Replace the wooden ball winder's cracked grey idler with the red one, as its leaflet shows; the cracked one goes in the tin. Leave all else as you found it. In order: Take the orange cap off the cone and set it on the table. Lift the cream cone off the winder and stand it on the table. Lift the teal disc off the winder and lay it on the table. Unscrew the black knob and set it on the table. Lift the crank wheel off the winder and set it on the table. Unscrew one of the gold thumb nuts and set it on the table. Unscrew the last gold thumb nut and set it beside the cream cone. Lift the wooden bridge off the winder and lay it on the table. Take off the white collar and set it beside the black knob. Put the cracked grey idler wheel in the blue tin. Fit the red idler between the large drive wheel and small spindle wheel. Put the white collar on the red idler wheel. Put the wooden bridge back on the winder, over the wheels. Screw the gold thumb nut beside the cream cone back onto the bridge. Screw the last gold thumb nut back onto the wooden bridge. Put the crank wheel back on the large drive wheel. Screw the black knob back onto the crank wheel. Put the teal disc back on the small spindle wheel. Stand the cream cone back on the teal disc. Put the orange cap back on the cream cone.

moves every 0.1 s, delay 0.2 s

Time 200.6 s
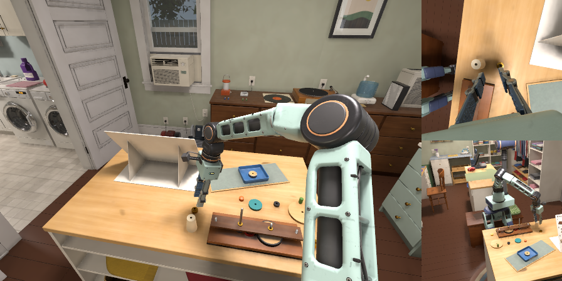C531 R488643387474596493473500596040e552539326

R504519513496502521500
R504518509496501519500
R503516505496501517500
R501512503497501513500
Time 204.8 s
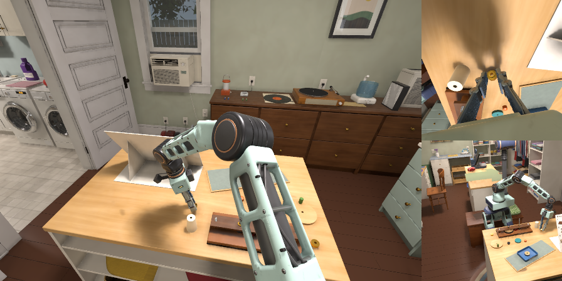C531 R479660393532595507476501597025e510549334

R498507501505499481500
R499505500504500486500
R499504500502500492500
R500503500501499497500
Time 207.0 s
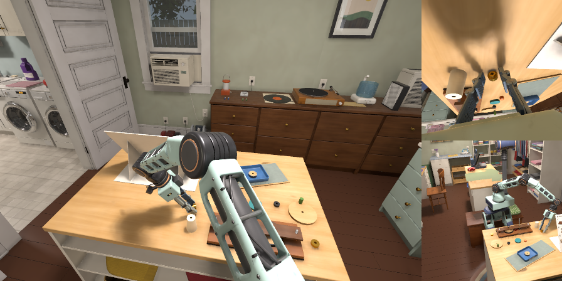C531 R478663393545589511476500597040e501555334

R507499502491500540500
R507500502491500539500
R508502503491501537500
R507503503492501534500
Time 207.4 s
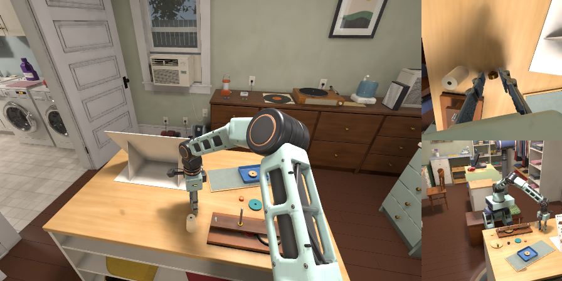C531 R481662394491600498476500597040e536549337

R505503503493500530500
R504503502494500525500
R503503501496500517500
R501502500498500511500
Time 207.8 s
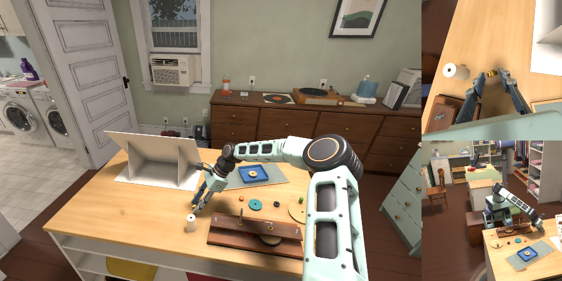C531 R484663395445583487476500597040e567567338

R500501500499500505500
R500502500499500501474
hold
hold
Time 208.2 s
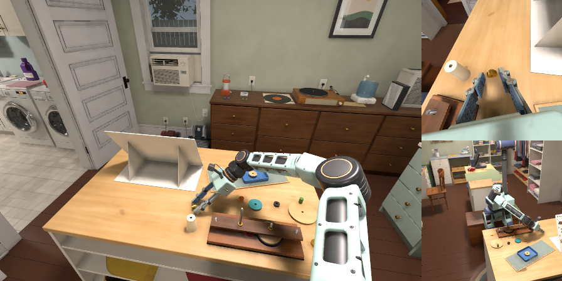C531 R485664395431571484476499597040e575579337

hold
hold
hold
R500499500
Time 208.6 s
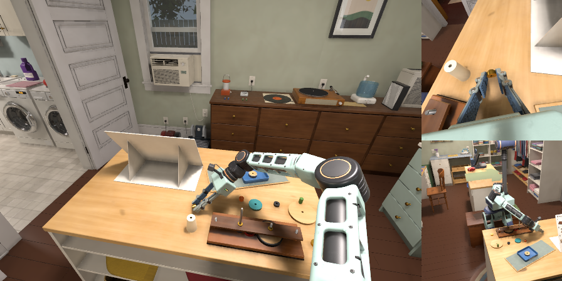C531 R485665395431571483476500597025e574579338

R500496500
R500493500
R500494500501500498500
R500496500502500494500
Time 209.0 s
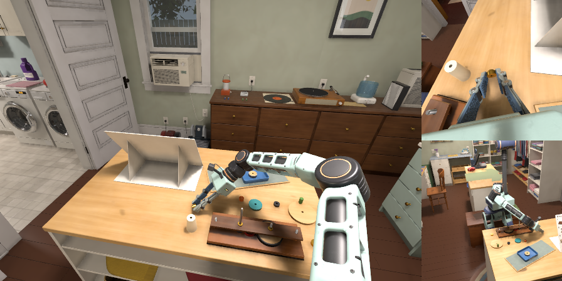C531 R485664395431571483476500597025e574579338

R499496499502500489500
R498495499503500484500
R497495499505500479500
R496494499506500474500
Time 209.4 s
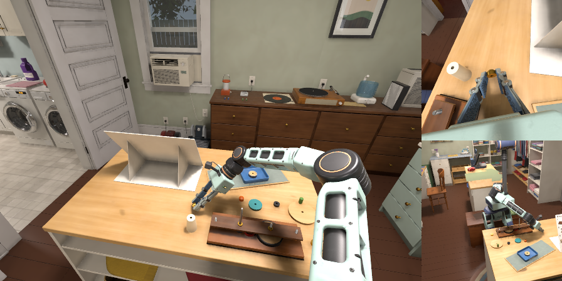C531 R485662395438577485476500597025e571572337

R495495499507500470500
R495496499507499468500e431464496
R495497499508499466500e427477495
R495499499508500465500
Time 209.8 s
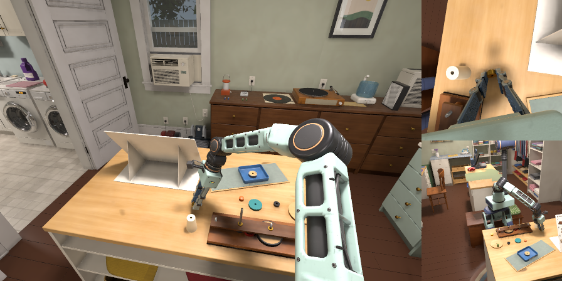C531 R483659394470595493477500597025e550552337

R495502499508500465500
R495504500509500466500
R495507500508499469500
R497508500507499472500
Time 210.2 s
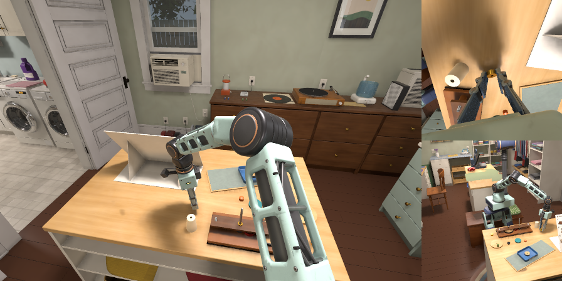C531 R480659394527596506477501597025e511549334

R498508499506500476500
R498507499505500481500
R499505500503499487500
R499503500502500492500
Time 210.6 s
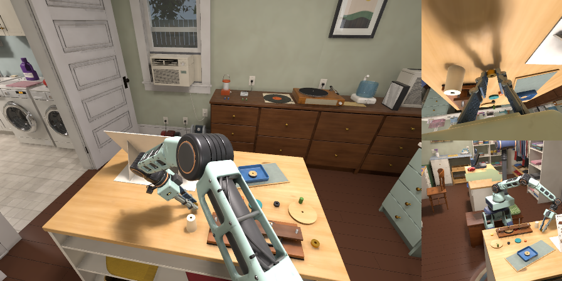C531 R479661394558580514477500597025e493559333

R500503499501500496500
R500504499
hold
R500501500500500500515
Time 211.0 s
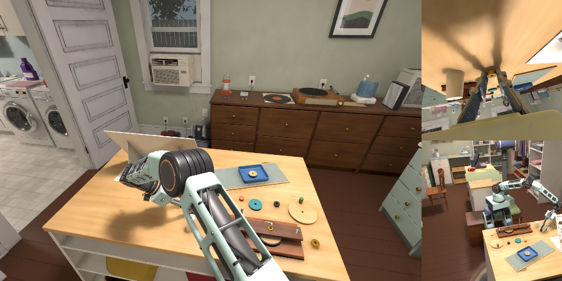C531 R478663394569571517477499597025e486567332

hold
hold
hold
hold
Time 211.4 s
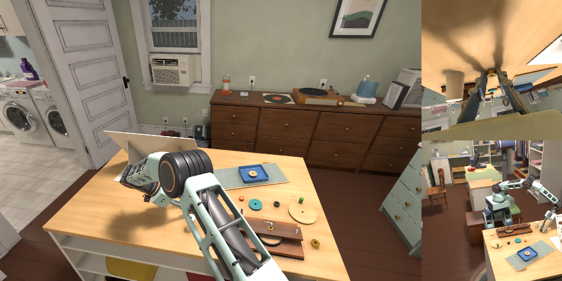C531 R478663394569571517476499597032e485567332

R500498500499500501500
R500496500499500502500
R501496500499500504500
R501497500499500507497
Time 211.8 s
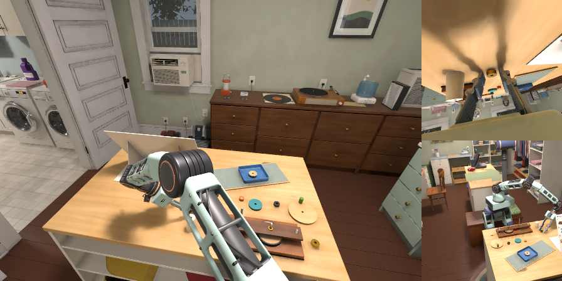C531 R478663394568571517476500597040e486566332

R501495500497498512500
R501493499495494516500
R502492499493488520500
R503492499491483523500e556462499
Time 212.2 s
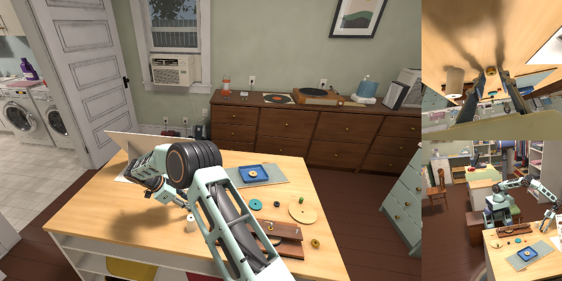C531 R479661394560578516475500597037e492560333

R503492500489477523500e562471501
R503493501487471522500
R502496501486469519500
R502497502487470515500
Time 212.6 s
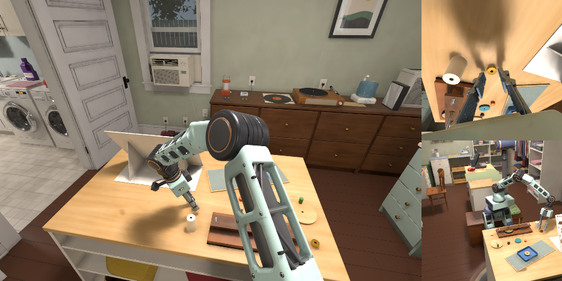C531 R480658394528595516450500587037e514545332

R501499503490477510500
R501500502493484506500
R500501500496492503500
hold
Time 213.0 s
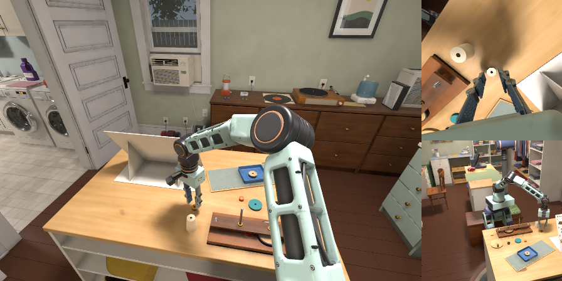C531 R481657394502600504419500558037e534547336

R500500500
hold
hold
R501507500
R502514501
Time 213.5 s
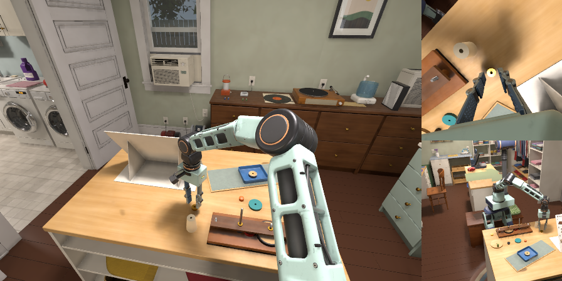C531 R481657394500600500415500552037e536549337

R502515501
R501511501
R500507500
R500505499
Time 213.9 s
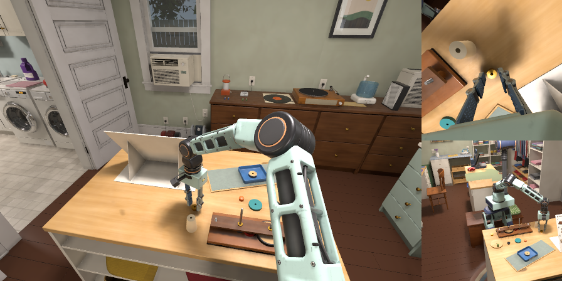C531 R482661394500600500415500552037e536551338

R500503499
R500502500
hold
R500500500500500500477
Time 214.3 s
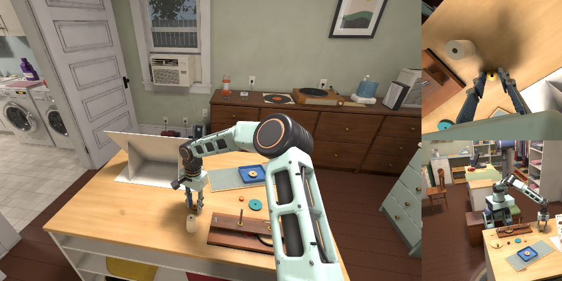C531 R482664394500600500415500552037e535552339

hold
R500500500
hold
hold
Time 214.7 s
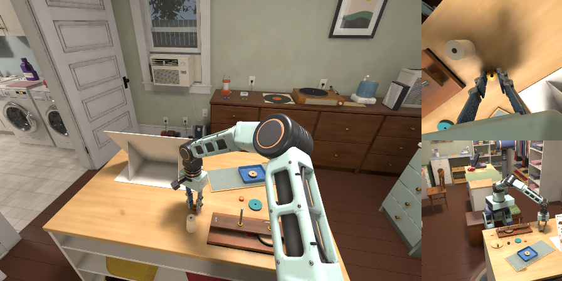C531 R482664394500600500415500552026e535552339

hold
hold
hold
R500496500
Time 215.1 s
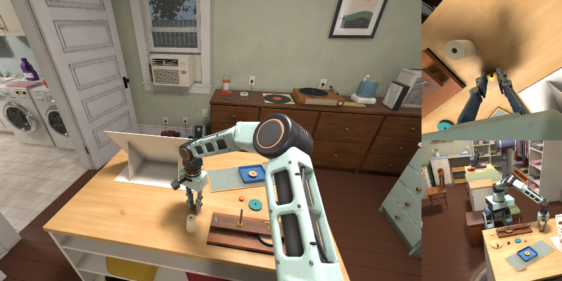C531 R482664394500600500415500552025e535552339

R500490499500499500500
R505477494500495500500
R511466489500491499500
R517460482500486500500
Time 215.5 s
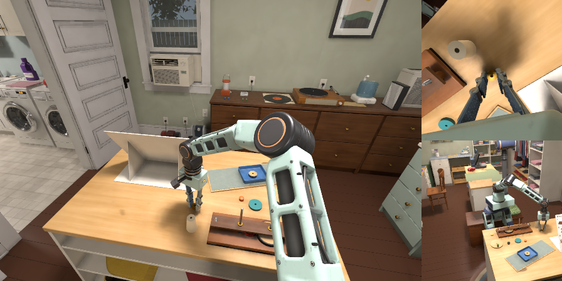C531 R482661394500600500414500551025e536551338

R520461476500482500500
R524462472499480500500
R526463471499478499500e527475470
R526467471499477499500
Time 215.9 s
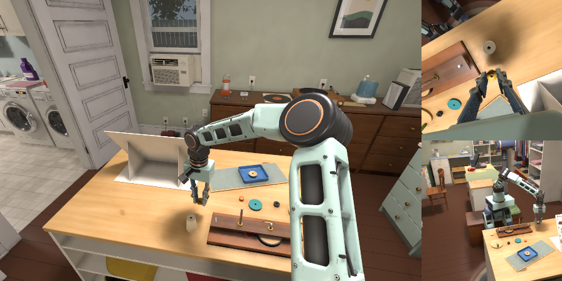C531 R490644385500600502404499530024e544538328

R525472471499478500500
R519484477498483500500
R513496485498488500500
R506504493499494500500
